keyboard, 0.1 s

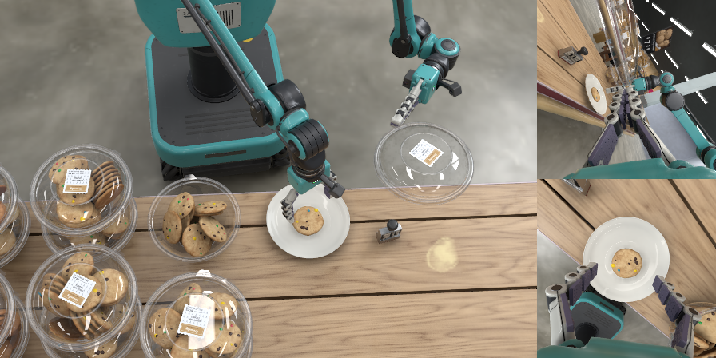R 101 1349 639, 7 99 -10, -82 0 -57, 100. L 311 1267 822, -55 -8 -83, -4 -99 12, 0. Camera 1435, 0 89 47, 100 0 0

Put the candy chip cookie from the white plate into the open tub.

R> f4
